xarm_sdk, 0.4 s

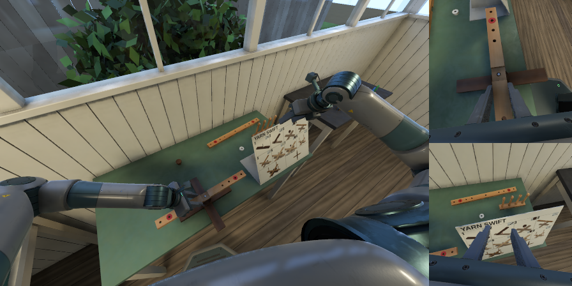R 533 -479 360, 49 -5 -87, -9 -100 0, 50. L 394 -14 94, 14 -47 -87, -96 -28 0, 36. Base. Head -16 50. Camera 129 -23 807, 62 -18 -76, -27 -96 0
right.set_servo_cartesian([533.5, -478.6, 359.6, 179.7, -29.7, -5.0])
right.set_gripper_position(330)
left.set_servo_cartesian([394.3, -14.1, 93.9, -180.0, -29.6, -73.9])
left.set_gripper_position(236)
base.move(0.0, 0.0, 0.0)
head.move(-15.9, 49.5)

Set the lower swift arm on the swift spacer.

right.set_servo_cartesian([533.4, -478.4, 359.8, 179.7, -29.7, -5.0])
left.set_servo_cartesian([394.7, -14.4, 87.6, -179.8, -30.3, -74.0])
left.set_gripper_position(169)
base.move(0.0, 0.1, 0.0)
